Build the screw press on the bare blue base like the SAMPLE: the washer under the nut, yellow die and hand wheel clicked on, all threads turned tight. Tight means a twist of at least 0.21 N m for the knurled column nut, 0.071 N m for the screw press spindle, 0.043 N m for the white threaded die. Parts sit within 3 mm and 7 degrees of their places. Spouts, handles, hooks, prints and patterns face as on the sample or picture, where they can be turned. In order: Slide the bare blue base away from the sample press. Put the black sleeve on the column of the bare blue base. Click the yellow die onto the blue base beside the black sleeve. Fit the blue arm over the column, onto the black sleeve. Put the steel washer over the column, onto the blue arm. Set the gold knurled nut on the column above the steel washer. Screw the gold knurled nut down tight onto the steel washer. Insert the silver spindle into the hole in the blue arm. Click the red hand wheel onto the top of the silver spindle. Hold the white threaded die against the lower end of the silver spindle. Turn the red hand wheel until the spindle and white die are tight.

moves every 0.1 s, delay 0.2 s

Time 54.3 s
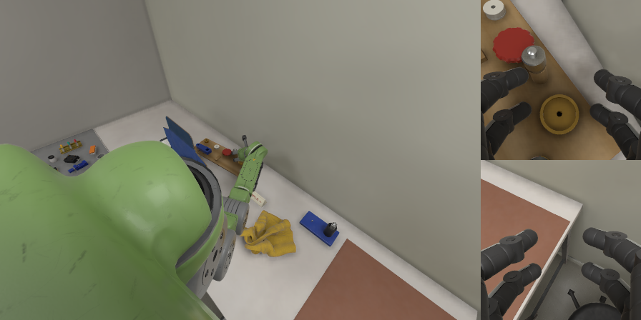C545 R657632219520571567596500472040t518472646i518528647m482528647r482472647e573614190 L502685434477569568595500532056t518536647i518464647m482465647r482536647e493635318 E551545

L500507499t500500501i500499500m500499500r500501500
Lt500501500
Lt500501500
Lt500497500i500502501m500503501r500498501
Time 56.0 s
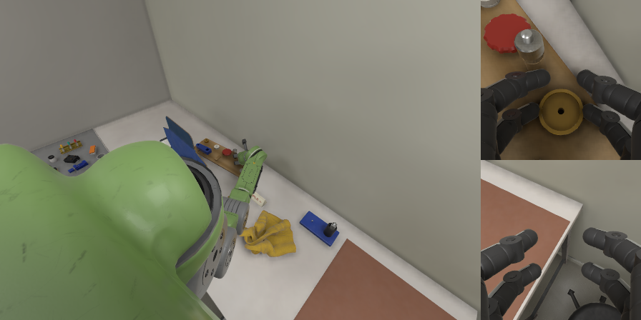C545 R657632219520571567596500472040t518472646i518528647m482528647r482472647e573614190 L502689434477569568595500532024t518522645i518482644m482472646r482529647e493636318 E551545

Lt500502500
L499498499i500499500r500497500
L500491499m500502500r500497500
L502484496500501500500m500503499r500496499
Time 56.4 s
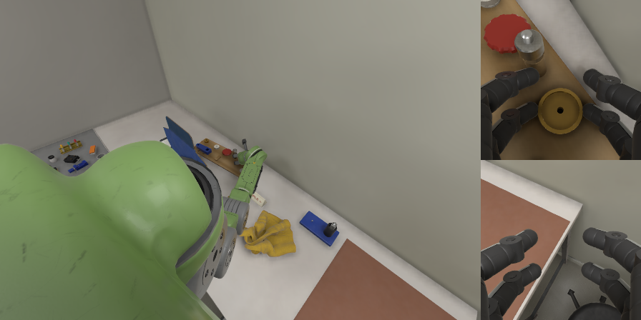C545 R657632219520571567596500472040t518472646i518528647m482528647r482472647e573614190 L502688434477569568595500532039t518527647i518472647m482471647r482529647e493636318 E551545

L509481487500509500500
L516484477500518500500
L522490469501525500500m500504499
L525496465501528500500
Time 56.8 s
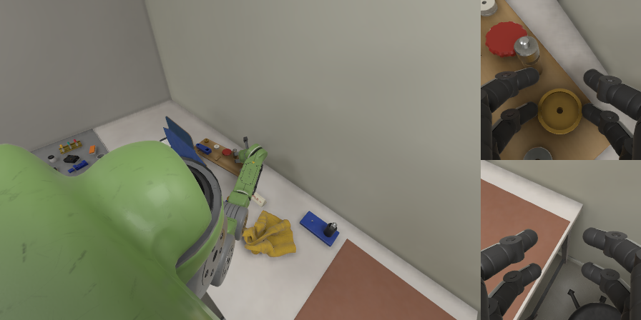C546 R657632219520571567596500472040t518472646i518528647m482528647r482472647e573614190 L506682429486569571598500519039t518528646i518473647m482470647r482528647e491639311 E551545

L527499463500529500500m500505499r500496499
L528500464500529499500
L528501464500530499500
L527501464500530499500m500505499
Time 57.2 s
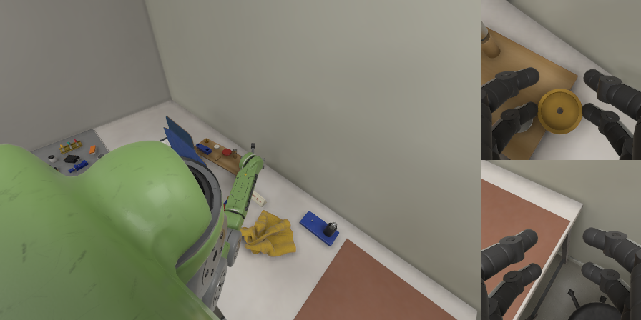C545 R657632219520571567596500472040t518472646i518528647m482528647r482472647e574614190 L519681415515569571598501478039t518528646i518473647m482471647r482529647e486644297 E551545

L527500465500530500500m500506499
L528499465500530500500
L528500464499530499500m500506498r500495499
L528500464499530499500
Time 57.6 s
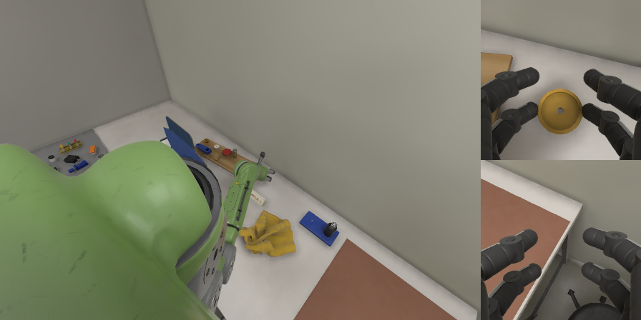C545 R657632219520571567596500472040t518472646i518528647m482528647r482472647e574614190 L532681399543569558579501439039t518528646i518473647m482471647r482529647e484646289 E551545

L528500465499530499500
L529500466500530499500m500506499
L529500466500530499500r500494499
L529500465499530500500
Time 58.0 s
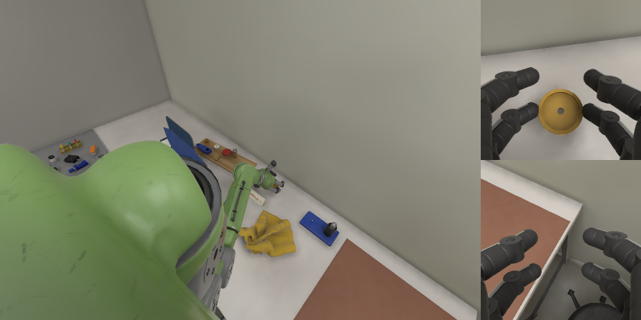C545 R657632219520571567596500472040t518472646i518528647m482528647r482472647e574614190 L545681384564569534547501412039t518528646i518473647m482472646r482529647e483645288 E551545

L529500465499530500500
L530500465499530500500m500507499
L530501465499530500500r500493499
L529500466499529500500
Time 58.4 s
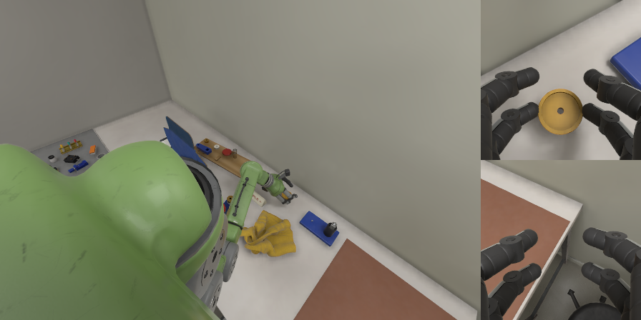C545 R657632219520571567596500472040t518472646i518528647m482528647r482472647e574614190 L558681368572569504505501400039t518528646i518473647m482472646r482529647e486644293 E551545

L527500468499527500500
L524500472499524499500
L518499479499519499500
L511499486500512500500m500507499r500492498
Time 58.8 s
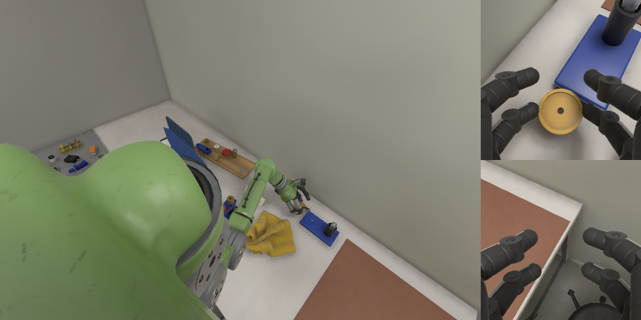C545 R657632219520571567596500472040t518472646i518528647m482528647r482472647e573614190 L570682354568569476466500406039t518528646i518473647m482472647r482529647e492641300 E551545

L505499493500506500500
hold
Lm500508499r500492498
hold
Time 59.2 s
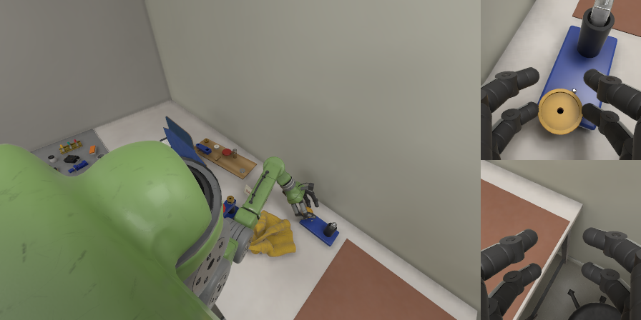C545 R657632219520571567596500472040t518472646i518528647m482528647r482472647e573614190 L573681350565569468456500410039t518528646i518473647m482471647r482528647e495640302 E551545

hold
hold
L503500494m500509498
L507501488
L508502485r500492498
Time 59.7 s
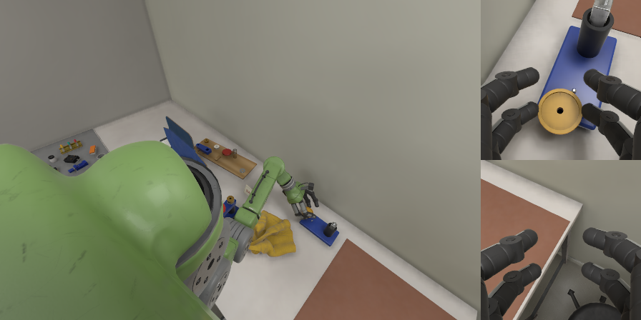C545 R657632219520571567596500472040t518472646i518528647m482528647r482472647e573614190 L573681350565569468456500410039t518528646i518473647m482471647r482528647e495640302 E551545

L508503485
L506505489
L503506494m500509497
L500508498
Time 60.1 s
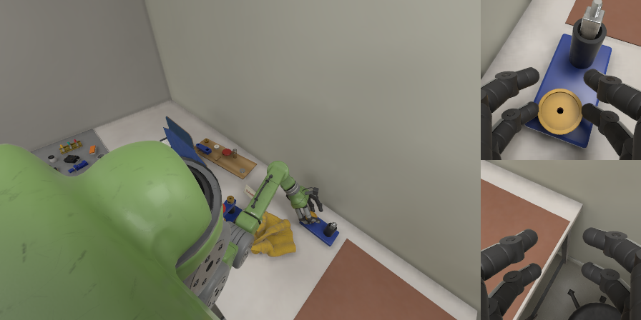C545 R657632219520571567596500472040t518472646i518528647m482528647r482472647e573614190 L577683344565569468456500410039t518528646i518473647m482471647r482528646e495641298 E551545

L499508500m500509497r500491498
Lm500509498
L499500500
Lm500509498
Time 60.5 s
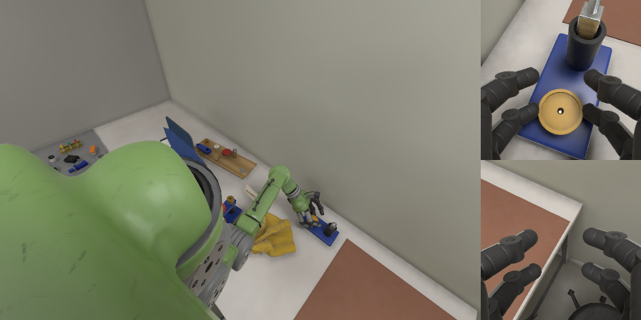C545 R657632219520571567596500472040t518472646i518528647m482528647r482472647e573614190 L578686343565569468456500410039t518528646i518473647m482472646r482529646e495642298 E551545

L499500499
hold
Lr500490498
L498500500
Lm500510498
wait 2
Lt500506500i500494500m500504499r500496499
Lm500503499r500497499
Lm500502499r500498499
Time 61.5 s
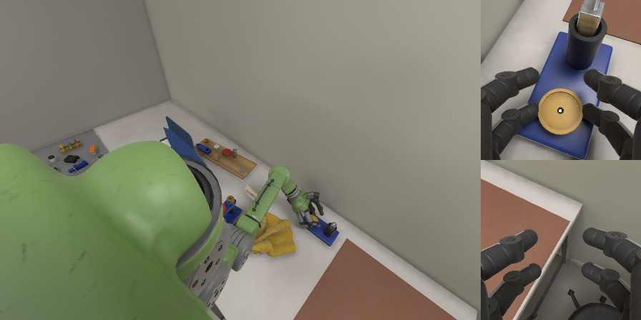C545 R657632219520571567596500472040t518472646i518528647m482528647r482472647e573614190 L578686343565569468456500410039t518528646i518472647m482472646r482528647e495642298 E551545

Lm500501499r500499499
Lm500501500
Lm500499500r500500499
Lr500501500
Lm500499500
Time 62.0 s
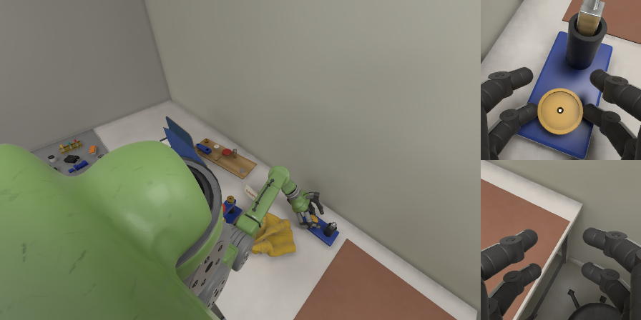C545 R657632219520571567596500472040t518472646i518528647m482528647r482472647e573614190 L577686343565569468456500410051t518533646i518467647m482470646r482529646e495642298 E551545

L499497500m500498500r500502501
L499493500m500497500r500503501
L499489499t500495500i500506500m500505501r500495501
L499488499t500489500i500511500m500511501r500489500
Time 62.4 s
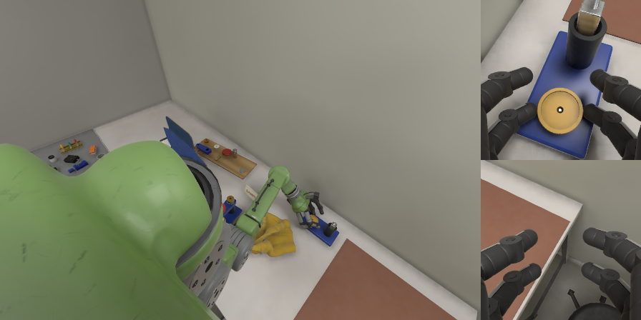C545 R657632219520571567596500472040t518472646i518528647m482528647r482472647e573614190 L577686343565569468456500410051t518533646i518467647m482469646r482531646e495642298 E551545

L499491499t500488500i500512500m500511500
Lt500497500i500506499m500505499r500495499
Lt500499500i500502500m500502500r500498500
Lt500499500i500502500m500502500r500498500
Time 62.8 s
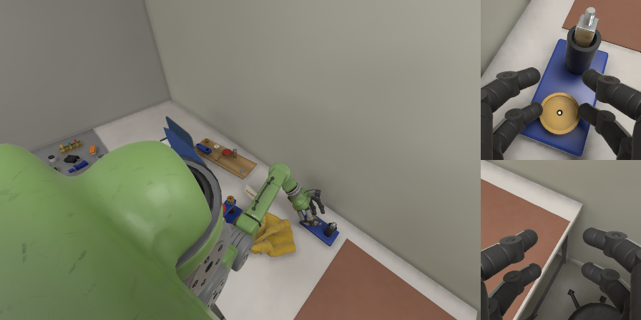C545 R657632219520571567596500472040t518472646i518528647m482528647r482472647e573614190 L577682343565569468456500410030t518523647i518477647m482477647r482522647e495641298 E551545

Lt500494498i500507498m500507498r500493498
Lt500499500i500501500m500501500r500499500
L499501500t500497500i500505499m500506499r500495499
L499503500t500501501i500498501m500497501r500503501
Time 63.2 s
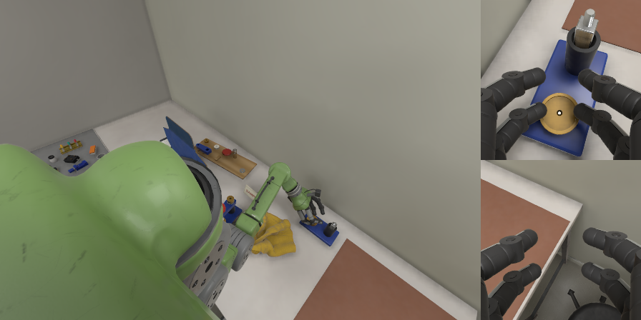C545 R657632219520571567596500472040t518472646i518528647m482528647r482472647e573614190 L577682343565569468456500410023t518520646i518481646m482481646r482518646e495641298 E551545

L499505499
L498505499
L498505499
L498507498
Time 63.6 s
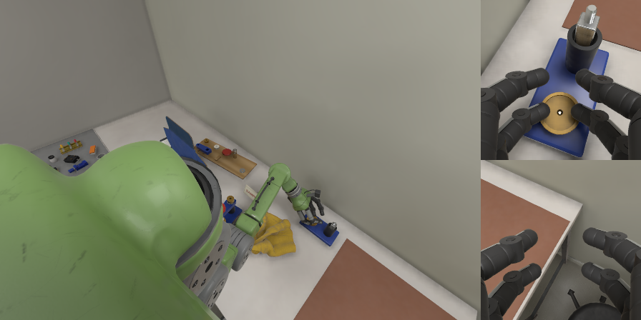C545 R657632219520571567596500472040t518472646i518528647m482528647r482472647e573614190 L578683343565569468456500410024t518521646i518480646m482480646r482519646e495641298 E551545

L498509498r500502501
L497511498
L497512498r500503502
Lm500497501r500505502
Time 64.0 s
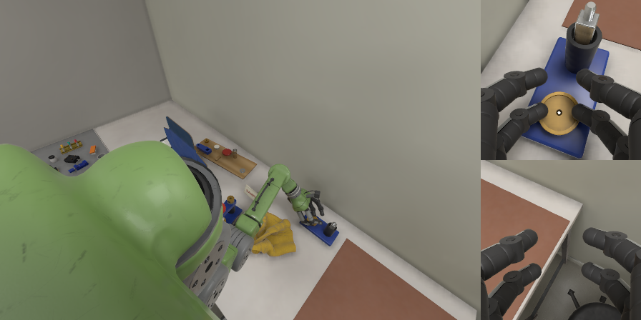C545 R657632219520571568596500472040t518472646i518528647m482528647r482472647e574614191 L578684343566569468456501410025t518521646i518480646m482480646r482518645e495642299 E551545

Lm500496502r500507503
hold
Lm500495503r500508504
L497512497m500494503r500509504
L497514497r500510504
L497516496m500493503r500511504
L497518496m500492503
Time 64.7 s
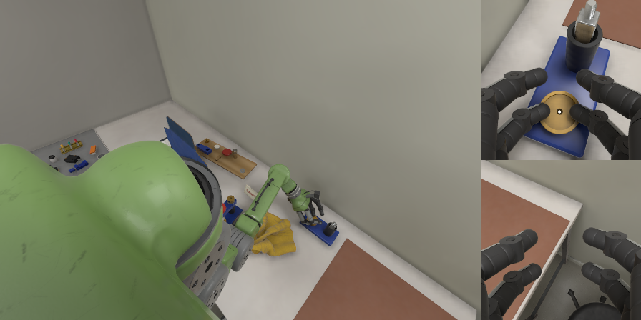C545 R657632219520571568596500472040t518472646i518528647m482528647r482472647e574614191 L578684344566568469456502410025t518521646i518480646m482482646r482517645e495642299 E551545

L497518496m500492503r500512504
Lm500491502r500514504
hold
Lm500490502r500515504
Lm500490503r500516505
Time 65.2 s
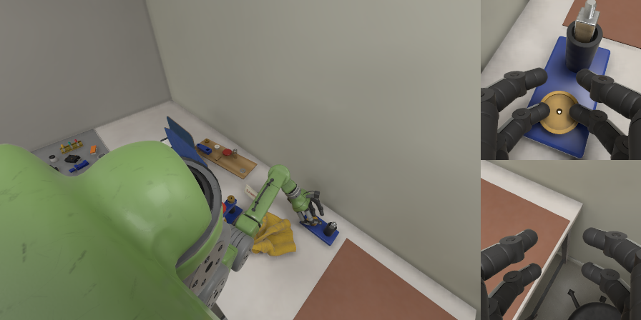C545 R657632219520571568596500472040t518472646i518528647m482528647r482472647e574614192 L578684344566568469456501410025t518521646i518480646m482482646r482516645e496642299 E551545

L497513497m500489503r500517505
L497504497r500518505
L498491495499500501500t500505500i500494500m500482502r500526504
L501474492499499500500t500511500i500488500m500476501r500535502
L508460486499497498500t500512500i500488500m500481499r500520499
L514455477499495498500t500508500m500497499r500499498
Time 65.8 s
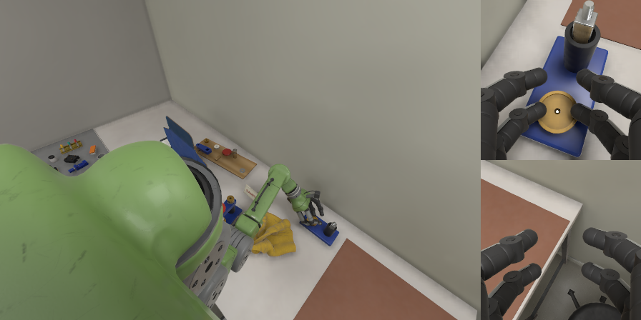C546 R657632219520571567596500472040t518472646i518528647m482528647r482472647e573614190 L577681341565569468456500410030t518523647i518477647m482470648r482532649e494641296 E551545

L518455471499494497500i500496500m500505499r500490498
L520456470499493497500m500508499r500490499
L521457471498493497500r500494499
L521457472498493497500
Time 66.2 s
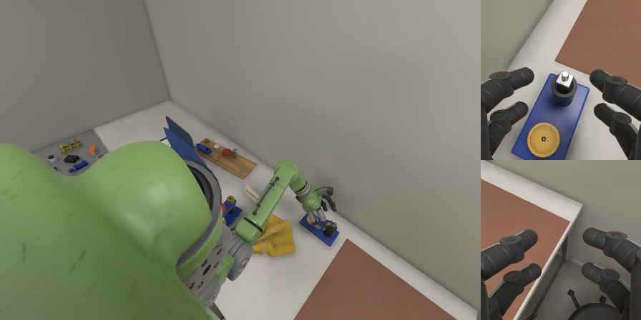C545 R657632219520571568596500472040t518472646i518528647m482528647r482472647e574614190 L584663332569567473464500407050t518533647i518467647m482463647r482538647e493639290 E551545

L520457473499493496500
L519457472499493496500e505496494
L519457471499493496500e508495496
L520457471499493497500e512493496
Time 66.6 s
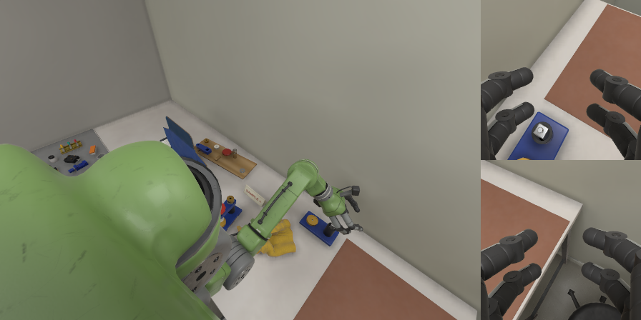C545 R657632219520571567596500472040t518472646i518528647m482528647r482472647e573614190 L594644320575563481475500403051t518533647i518467647m482466646r482534646e494637286 E551545

L519458472499494497500e514491497
L517462475499494497500
L514469480500495497500
L509478486500497498500
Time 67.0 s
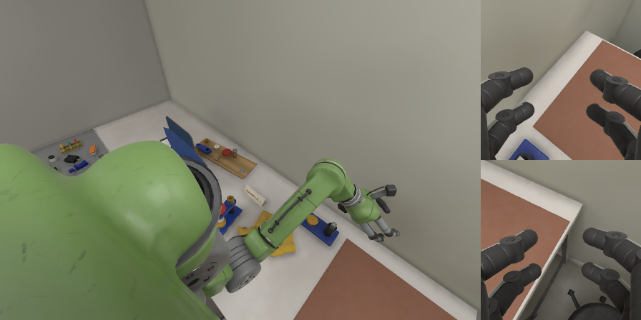C545 R657632219520571567596500472040t518472646i518528647m482528647r482472647e573614191 L603626309579560488484500401051t518533647i518467647m482466646r482534646e500633285 E551545

L504487492500498499500
hold
hold
hold
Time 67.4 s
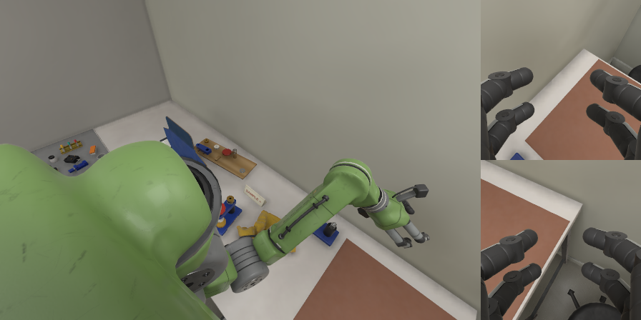C545 R657632219520571567596500472040t518472646i518528647m482528647r482472647e573614191 L607618303581559492489500401051t518533647i518467647m482466646r482534646e503631284 E551545

hold
hold
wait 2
R498497500 L498497501
R498490500e501491500 L498490501e500491501
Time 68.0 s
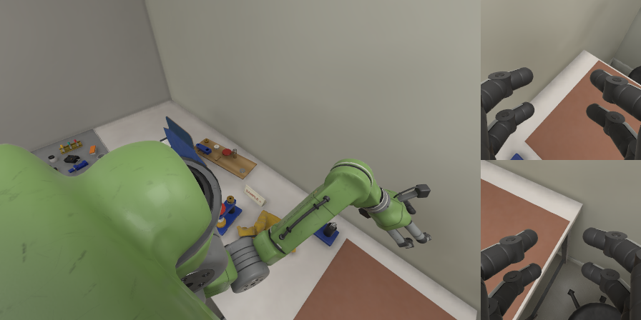C545 R657632219520571568596500472040t518472646i518528647m482528647r482472647e573614190 L607618303581558491489500401051t518533647i518467647m482466646r482534646e502631284 E551545

R498482500e501482500 L498482500e500483500
R498477500500500500500e501478500 L498478500e500479500
R498479500e501479500 L498480500e500480500
R499485500e501484500 L498485500e500484500
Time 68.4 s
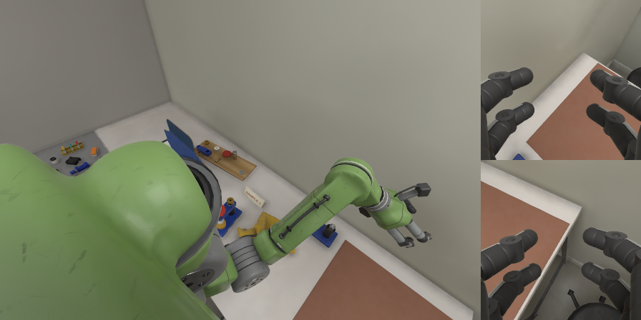C545 R657632219519571568596500472040t518472646i518528647m482528647r482472647e573614190 L606618303581558491489500401051t518533647i518467647m482466646r482534646e503631284 E551545

R499493500 L498493500
hold
hold
hold
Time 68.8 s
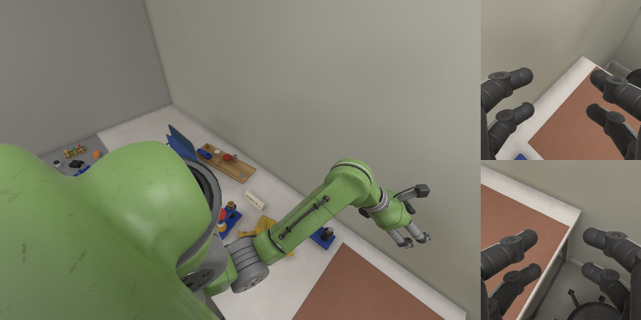C545 R657632219519571568596500472040t518472646i518528647m482528647r482472647e573614190 L606618304581558491489500401051t518533647i518467647m482466646r482534646e502631284 E551545

hold
hold
B500503501
B500509502
B499515503
